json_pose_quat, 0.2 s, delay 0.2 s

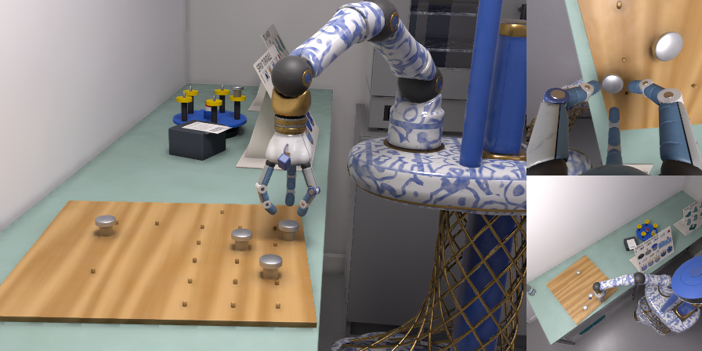R 348 531 80, -1 0 -100, 86 -52 -1, 47, tips 0 -31 147, 27 16 146, -27 16 146. Base. Camera 257 1701 530, 11 -94 -32, -99 -13 2
{"arm": {"position": [0.348, 0.531, 0.080], "rotation": [0.002, -0.870, -0.492, 0.004], "gripper": 0.047, "thumb": [0.000, -0.031, 0.147], "index": [0.027, 0.016, 0.146], "middle": [-0.027, 0.016, 0.146]}, "base": [0.000, 0.000, 0.000]}

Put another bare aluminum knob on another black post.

{"arm": {"position": [0.348, 0.533, 0.076], "rotation": [0.002, -0.869, -0.494, 0.003], "gripper": 0.048, "thumb": [0.000, -0.032, 0.147], "index": [0.027, 0.015, 0.146], "middle": [-0.028, 0.016, 0.146]}}
